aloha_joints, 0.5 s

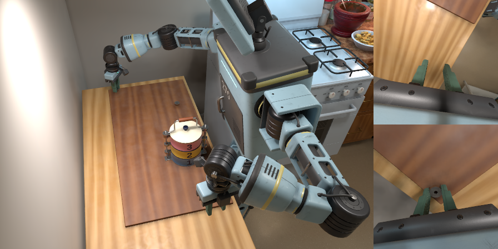R joints 79 50 -85 46 88 -73 -154, 525 -541 31, 1 0 -100, 50 87 0, 25. L joints 95 93 -73 131 99 -100 -42, 274 422 260, -1 0 -100, -99 -17 1, 35. Torso joints 511. Base. Camera 481 908 1097, -17 -70 -69, -97 23 0
[1.660, 1.628, -1.269, 2.283, 1.731, -1.749, -0.735, 0.32, 1.385, 0.881, -1.487, 0.811, 1.540, -1.282, -2.691, 0.23, 0.511, 0.000, 0.000, 0.000]

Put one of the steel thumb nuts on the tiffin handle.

[1.660, 1.628, -1.269, 2.283, 1.731, -1.749, -0.735, 0.32, 1.450, 1.074, -1.529, 1.402, 1.478, -1.340, -2.428, 0.14, 0.511, 0.000, 0.000, 0.000]
